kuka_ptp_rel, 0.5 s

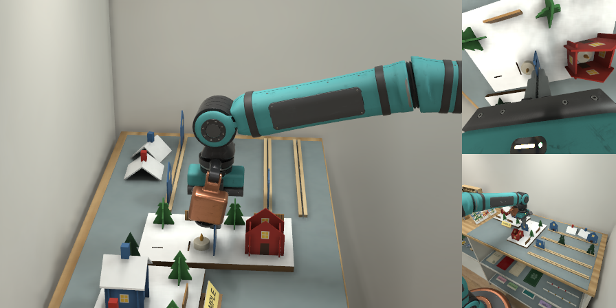R joints 21 2 103 0 74 -96, 636 -216 83, 0 0 -100, -97 26 0, 2. Base. Camera 916 1109 893, -21 -88 -44, -98 22 2

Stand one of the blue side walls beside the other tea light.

PTP_REL {A1 -0.01, A2 0.08, A3 0.02, A4 0.01, A5 0.00, A6 0.51}
GRIP(16.9)
